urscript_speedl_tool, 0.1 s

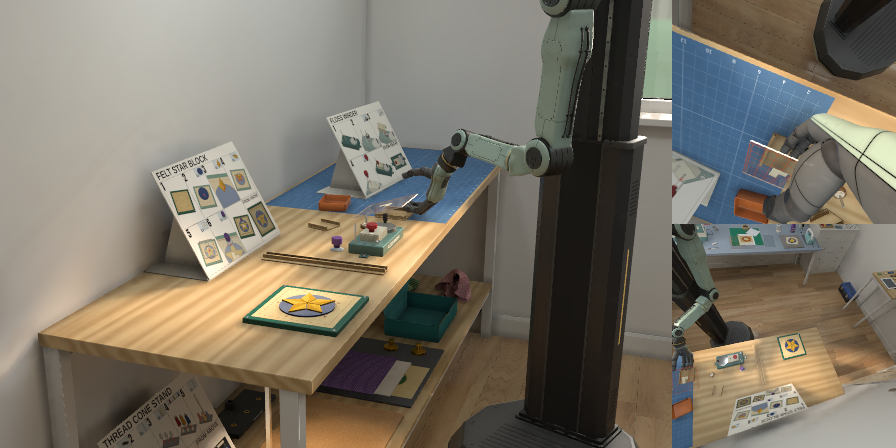R 229 662 2581, -79 23 57, 17 97 -16, 70, tips 19 12 149, 27 101 150, 5 101 150, -16 102 146. Base. Camera 746, 0 29 96, 100 0 0

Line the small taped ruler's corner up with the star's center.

speedl(in_tool([-0.004, -0.004, 0.035, -0.20, -0.55, -0.09]), a=5)
rq_move(100)
set_thumb([0.000, 0.000, 0.000])
set_index([0.000, 0.000, 0.000])
set_middle([0.000, 0.000, 0.000])
set_ring([0.000, 0.000, 0.000])
set_base([0.000, 0.000, 0.00])
